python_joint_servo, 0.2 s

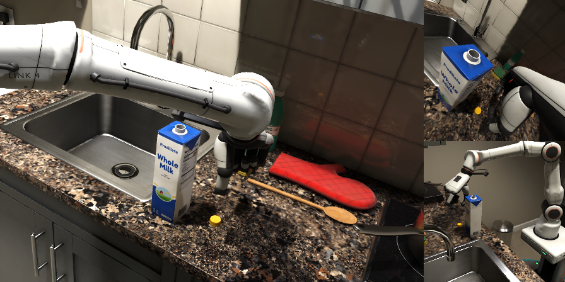R joints 38 8 98 19 65 -88, 573 -251 1031, 1 0 -100, 96 26 1, 23, tips 23 35 155, 24 98 157, 9 62 105, -14 57 94, -30 56 85. Torso joints 434. Camera -109 -510 1560, 78 35 -51, 48 -86 15
arm.servo_j([0.671, 0.145, 1.710, 0.330, 1.134, -1.531])
arm.gripper.move(0.023)
arm.move_thumb(0.023, 0.035, 0.155)
arm.move_index(0.024, 0.098, 0.157)
arm.move_middle(0.009, 0.062, 0.105)
arm.move_ring(-0.014, 0.057, 0.094)
arm.move_little(-0.030, 0.056, 0.085)
torso.move(0.434)

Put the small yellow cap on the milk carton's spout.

arm.servo_j([0.671, 0.148, 1.717, 0.337, 1.125, -1.535])
arm.move_thumb(0.024, 0.036, 0.155)
arm.move_index(0.024, 0.097, 0.157)
arm.move_ring(-0.015, 0.057, 0.094)
arm.move_little(-0.030, 0.055, 0.084)
